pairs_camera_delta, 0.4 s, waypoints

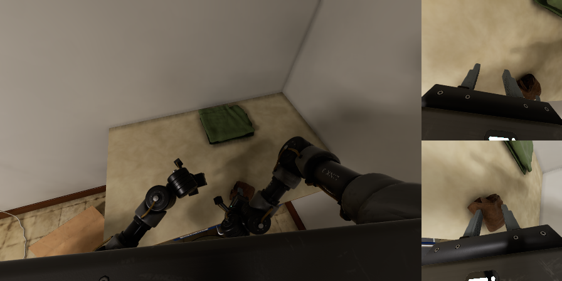R 115 237 752, 18 -24 95, 42 -86 -29, 43. L -62 184 748, 13 24 96, 95 -30 -5, 51. Base. Head -5 55. Camera 1629, 0 -57 -82

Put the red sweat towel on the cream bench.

R: position x=-6 y=-3 z=-21 rotation rx=-7.3 ry=-6.8 rz=+8.6 grip=+4 | L: position x=+0 y=+0 z=+0 | base forward=+0 left=+0 turn_left=+0.0
